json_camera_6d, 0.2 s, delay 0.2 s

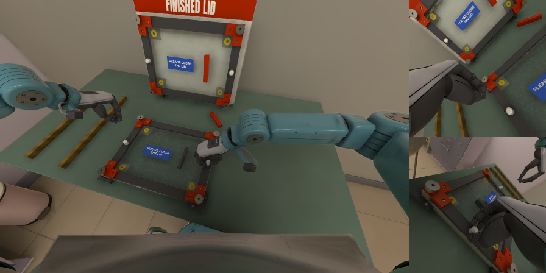R 13 92 492, 0 58 82, -99 -10 7, 16, tips 15 31 124, 24 62 126, 6 62 125. L -319 -63 490, 0 58 81, -31 77 -55, 0, tips 16 -42 124, 23 -52 125, 7 -50 125. Base. Head 0 55. Camera 500, 0 -57 -82
{"right": {"position": [0.013, 0.092, 0.492], "rotation": [-0.129, 0.808, -0.574, -0.992, -0.105, 0.075], "gripper": 0.016, "thumb": [0.015, 0.031, 0.124], "index": [0.024, 0.062, 0.126], "middle": [0.006, 0.062, 0.125]}, "left": {"position": [-0.319, -0.063, 0.490], "rotation": [0.951, 0.251, -0.179, -0.309, 0.775, -0.551], "gripper": 0.000, "thumb": [0.016, -0.042, 0.124], "index": [0.023, -0.052, 0.125], "middle": [0.007, -0.050, 0.125]}, "base": [0.000, 0.000, 0.000], "head": [-0.001, 0.961]}

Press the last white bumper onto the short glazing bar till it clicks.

{"right": {"position": [0.013, 0.086, 0.484], "rotation": [-0.129, 0.814, -0.567, -0.992, -0.105, 0.074], "gripper": 0.008, "thumb": [0.015, 0.036, 0.125], "index": [0.023, 0.057, 0.126], "middle": [0.006, 0.059, 0.125]}, "left": {"position": [-0.319, -0.063, 0.490], "rotation": [0.951, 0.251, -0.180, -0.309, 0.775, -0.551], "gripper": 0.000, "thumb": [0.016, -0.045, 0.123], "index": [0.024, -0.050, 0.125], "middle": [0.006, -0.049, 0.125]}, "base": [0.000, 0.000, 0.000], "head": [0.001, 0.961]}
